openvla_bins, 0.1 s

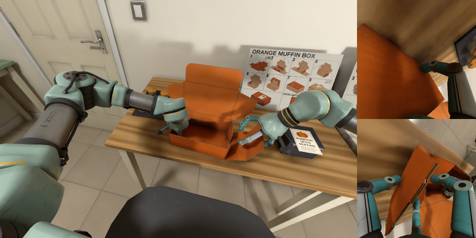R 261 76 571, -50 49 72, -80 -58 -15, 67, tips 0 -42 139, 36 20 143, -36 20 143. L 3 35 697, 7 28 96, -90 -40 18, 5, tips 0 16 132, 4 -6 132, -7 -5 132. Base. Head 14 44. Camera 525, 0 -72 -69

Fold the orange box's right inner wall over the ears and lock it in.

124 122 125 128 128 128 114 128 129 129 128 128 128 128 128 128 128 128 128 128 128 128 12 128 128 128 128 128 128 128 128 128 128 128 128 128 128
